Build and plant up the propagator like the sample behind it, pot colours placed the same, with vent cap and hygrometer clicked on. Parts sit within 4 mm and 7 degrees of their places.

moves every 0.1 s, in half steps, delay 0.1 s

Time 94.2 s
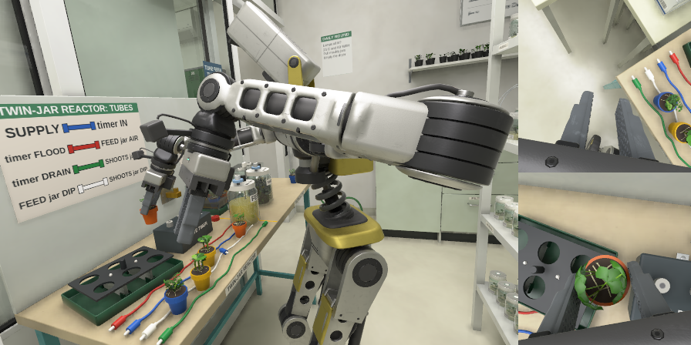C512 R410562441453588499497500600048e450527511 L466543348461591484462500592026e547512321

R493522392498480501500
R496522393498482501500
R497524397498482501500
R497518416498486501500
R497512442500490500500
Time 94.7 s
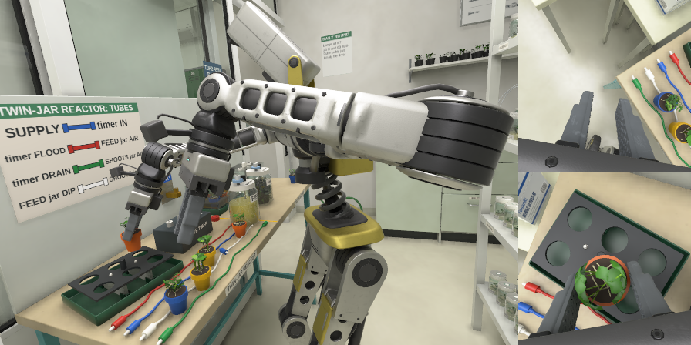C512 R409568413454588491481500598048e452527488 L466543348461591484462500592026e547512321

R498506470
R501502491498498501500
hold
hold
R498518501
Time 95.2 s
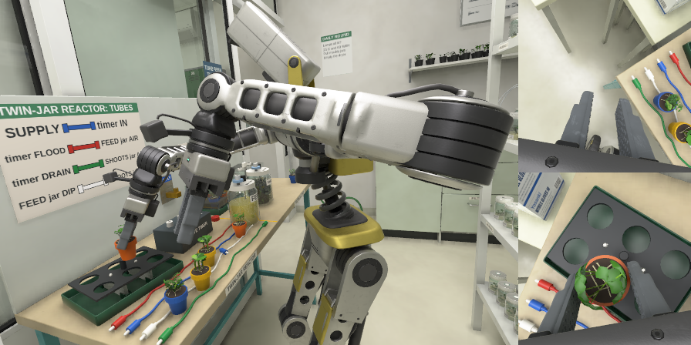C512 R409569410454588490478500598048e453527485 L466543348461591484462500592026e547512321

R496538502
R496550502
R498554501
R500550500
R502544499
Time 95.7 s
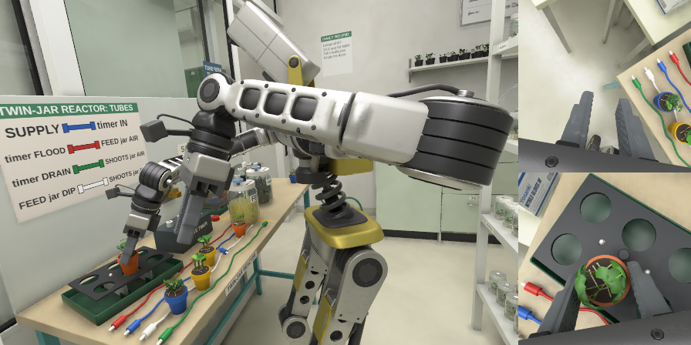C512 R409582410454588490478500598048e455533485 L466543348461591484462500592026e547512321

R502534499
R500524500
R500512500
hold
R500500500502500499500
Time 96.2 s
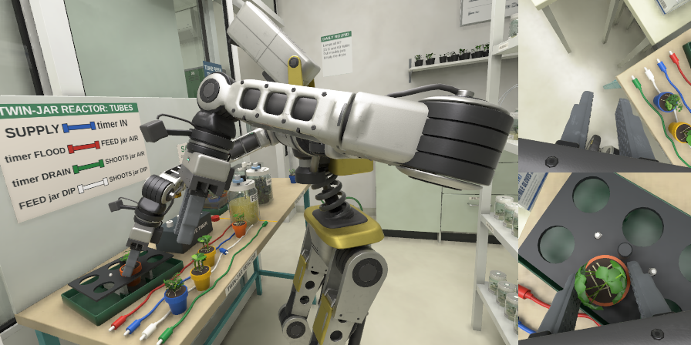C512 R409587410454588489478500598048e455535484 L466543348461591484462500592026e547512321

hold
hold
R501500502500500500511
hold
hold
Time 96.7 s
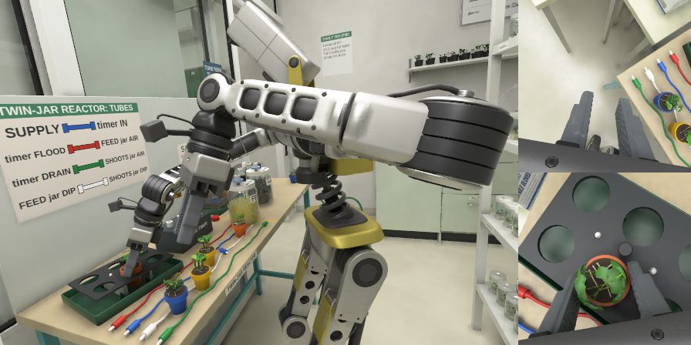C512 R409587410454588490478500598059e455535484 L466543348461591484462500592026e547512321

hold
R500496500
R500474500
R499448503
R498438516500504500500
R497440538499510498500
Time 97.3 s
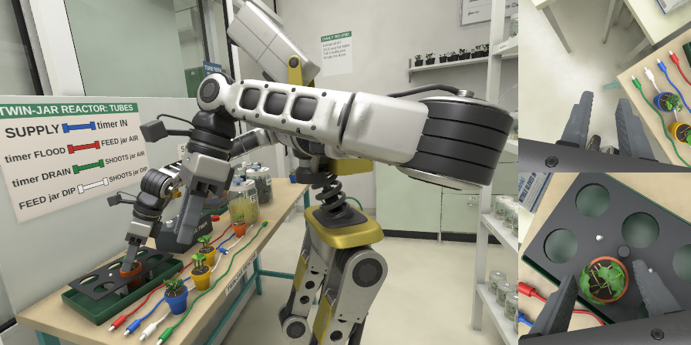C512 R409580410454588490479500598059e454531486 L466543348461591484462500592026e547512321

R495446565499518498500
R494452589500522500500
R495458602500526500500
R498464607500528500500
R501470610502530499500
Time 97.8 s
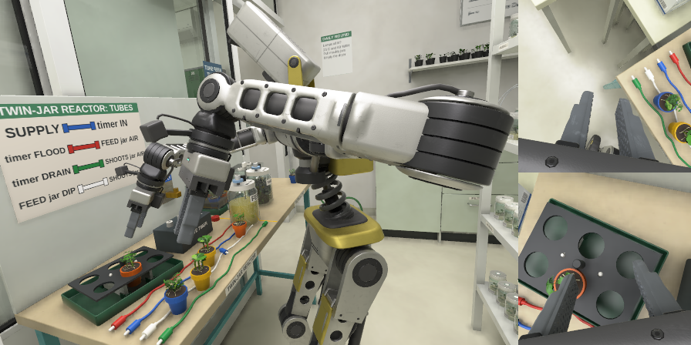C512 R408567429453588497495500600059e451528500 L466543348461591484462500592026e547512321

R504474611501530497500
R506478612499530498500
R507480614500530500500
R511482613502532499500e517484580
R514484614502532499500e520472578
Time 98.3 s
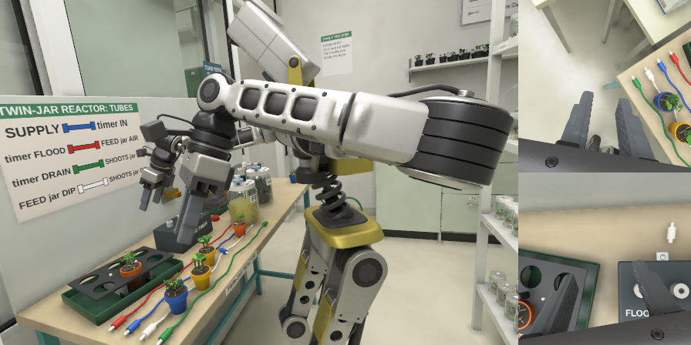C512 R409560462455588511525501597059e453525526 L466543348461591484462500592026e547512321

R517486612502532499500e527460584
R522488612499532498500
R524490612499534498500
R525492611501534497500
R529492609502532499500
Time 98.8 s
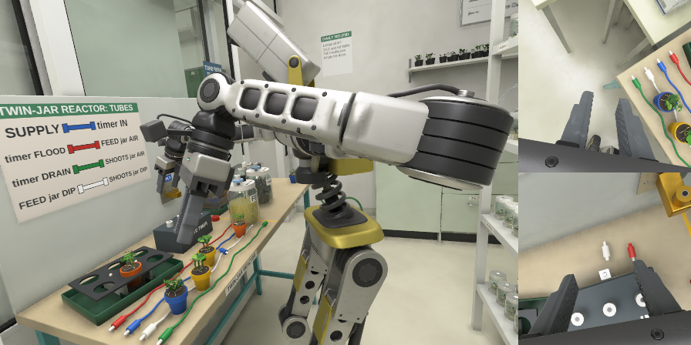C512 R415556493461589524553501585059e463520548 L466543348461591484462500592026e547512321

R534494610500532500500
R537496608499534498500
R541498606499534498500
R545500605500534500500
R546500604502534499500
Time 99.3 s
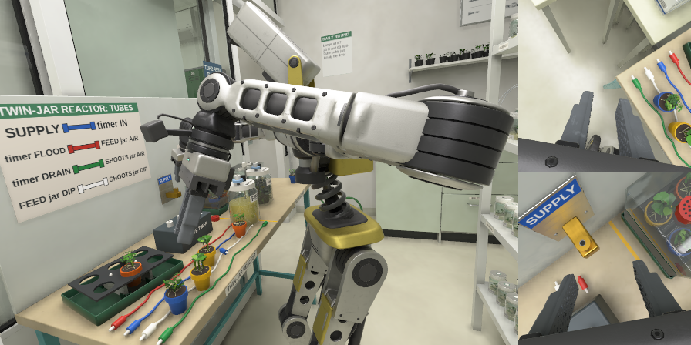C512 R424555519469589533575501567059e476519562 L466543348461591484462500592026e547512321

R550500603502534499500
R553502599500534500500
R557504598499534498500
R560506596499534498500
R564506594500534500500
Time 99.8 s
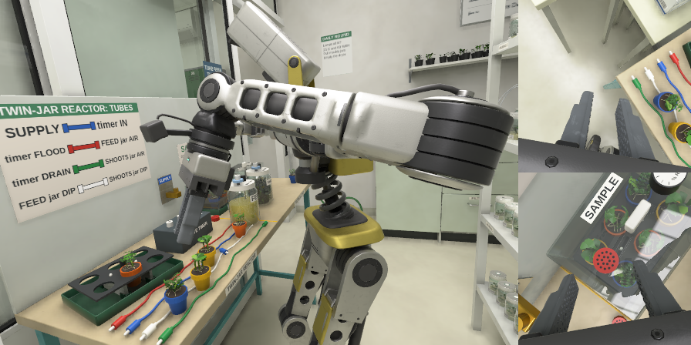C512 R439556550483589542593500537059e503514577 L466543348461591484462500592026e547512321

R565506592500534500500
R569508590500534500500
R572510587499534498500
R575510584500534500500e584482499
R576510583500534500500
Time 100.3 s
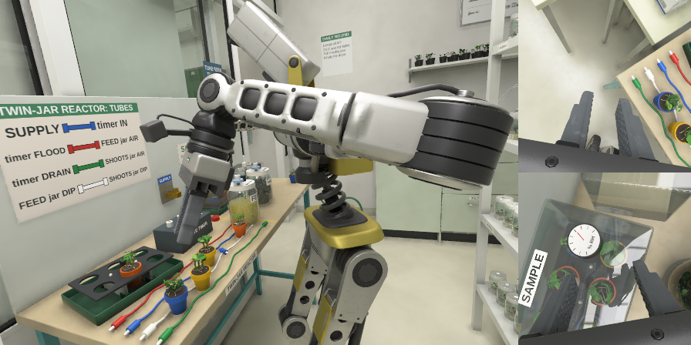C512 R458558574497590544600500505059e528508579 L466543348461591484462500592026e547512321

R579512579500532500500
R582514576501532497500
R584514575500532500500
R585514573500532500500e561490481
R588514569500532500500e554494479
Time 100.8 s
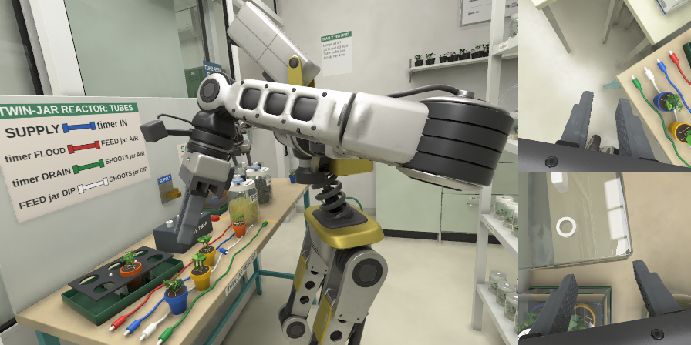C512 R480561596511590543597500475059e547503575 L466543348461591484462500592026e547512321

R587514567500532500500e550492479
R590516564500530500500e547494478
R591516561500530500500e543498479
R593518560500530500500
R592518559500530500500
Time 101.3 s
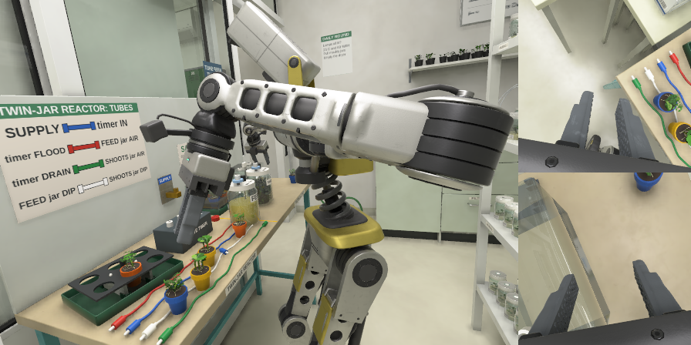C512 R505566613523590537585500448059e560502569 L466542348461591484462500592026e547511321

R595520555500530500500
R596522553502530499500e522506486
R595526551502528499500e518514490
R589528547500526500500e511516495
R569530534500520500500e507512497
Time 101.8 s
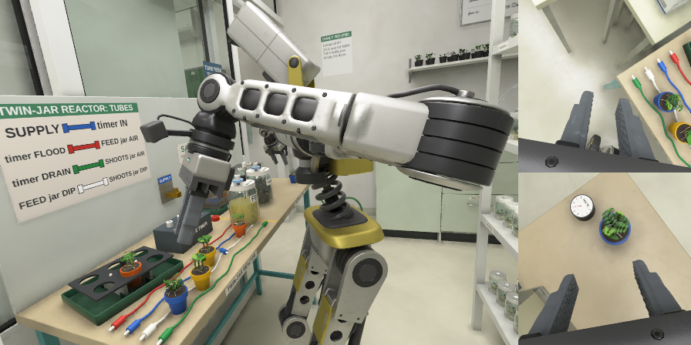C512 R528571627532590531569500428059e565503566 L466543348461591484462500592026e547512321

R546528522500512500500e501512502
R522516510e499508503
hold
R500500500
hold
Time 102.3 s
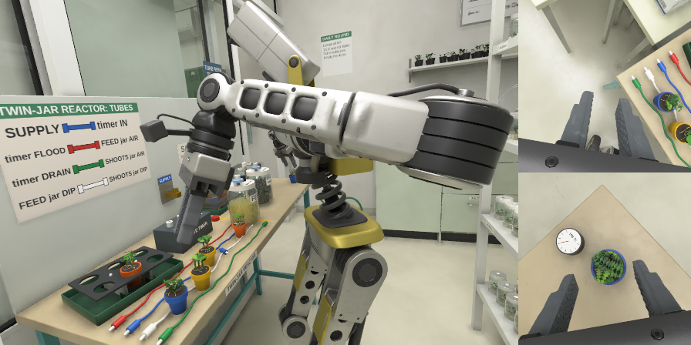C512 R539577632534590527562500421059e566505566 L466543348461591484462500592026e547512321

R502502499500502500507
R509516505
R517534510
R515550509
R504556505
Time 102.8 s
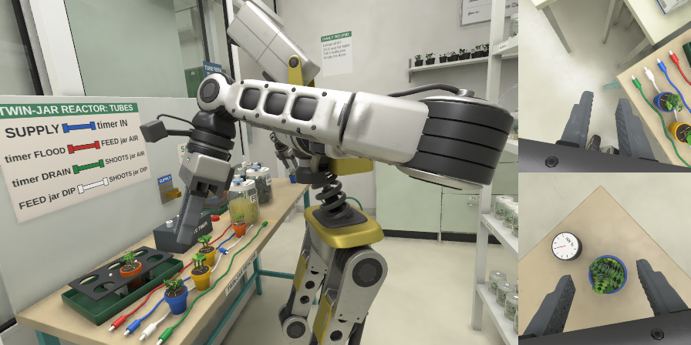C512 R542582633535590527561500421066e566507566 L466543348461591484462500592026e547512321

R498548501
R500536500e495520504
R502518499
R500506500
hold
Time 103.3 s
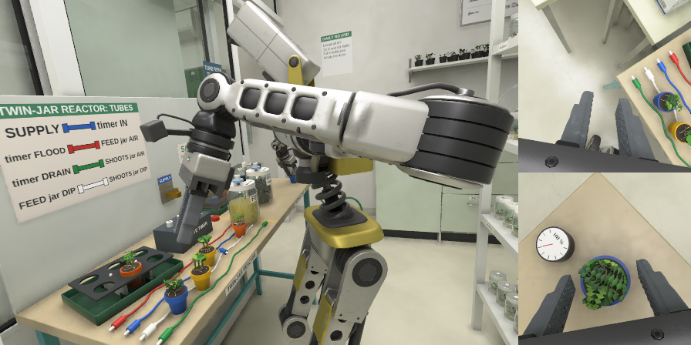C512 R542592634535590527561500421066e564512568 L466543348461591484462500592026e547512321

hold
R500500500500500500497
hold
R500500500500500500497
hold
R500500500500500500497
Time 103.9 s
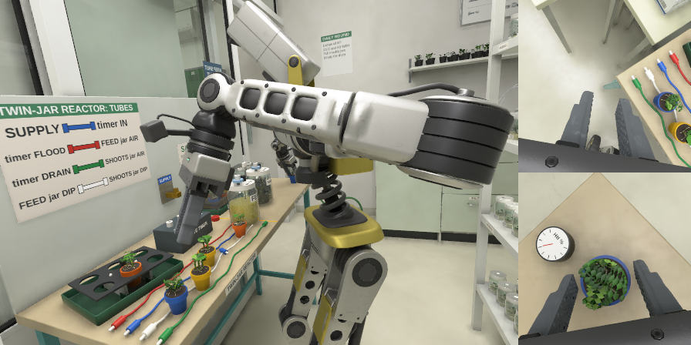C512 R542592634535590527561500421060e564512568 L466543348461591484462500592026e547512321

hold
R500500500500500500497
hold
R500500500500500500497
hold
